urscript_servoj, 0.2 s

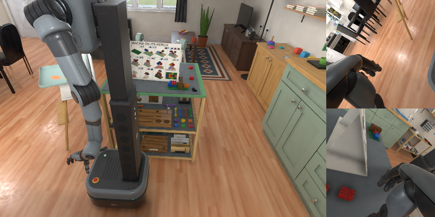R joints -2 110 -73 92 -47 59 -7, 112 -539 961, 1 1 -100, -81 58 0, 59, tips 17 9 124, 27 84 125, 6 84 125, -13 40 66. L joints -28 23 -46 55 42 30 -40, 112 260 617, 19 14 -97, -85 52 -9, 96, tips 17 13 122, 29 -106 123, 6 -107 125, -18 -107 121. Torso joints 852. Base. Camera -375 911 1520, 3 -81 -59, -100 -5 2
servoj([-0.0319, 1.9162, -1.2827, 1.6087, -0.8194, 1.0301, -0.1159]) # right
rq_move(97) # right
set_thumb([0.017, 0.009, 0.124]) # right
set_index([0.027, 0.084, 0.125]) # right
set_middle([0.006, 0.084, 0.125]) # right
set_ring([-0.013, 0.040, 0.066]) # right
servoj([-0.4884, 0.4081, -0.7975, 0.9618, 0.7371, 0.5178, -0.7045]) # left
rq_move(0) # left
set_thumb([0.017, 0.013, 0.122]) # left
set_index([0.029, -0.106, 0.123]) # left
set_middle([0.006, -0.107, 0.125]) # left
set_ring([-0.018, -0.107, 0.121]) # left
set_torso([0.852])
set_base([0.000, 0.000, 0.0000])

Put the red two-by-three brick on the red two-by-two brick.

servoj([-0.0495, 1.7948, -1.2938, 1.5268, -0.9878, 0.9729, -0.1829]) # right
servoj([-0.4888, 0.4072, -0.7960, 0.9626, 0.7372, 0.5161, -0.7065]) # left
